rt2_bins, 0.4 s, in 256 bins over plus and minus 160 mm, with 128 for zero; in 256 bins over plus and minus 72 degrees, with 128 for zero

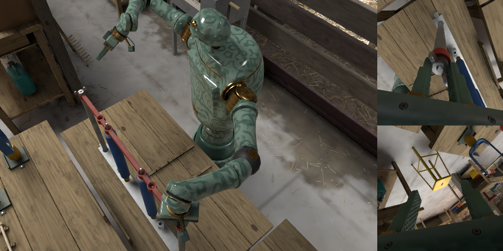R 520 -270 531, 74 -5 -68, 41 83 39, 60. L 468 583 503, 0 1 -100, 89 -45 -1, 22. Base. Camera 568 871 1443, -23 -54 -81, -92 39 1

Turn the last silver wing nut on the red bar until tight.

0 128 128 128 128 128 128 116 128 128 128 128 128 150 226 128 128 128
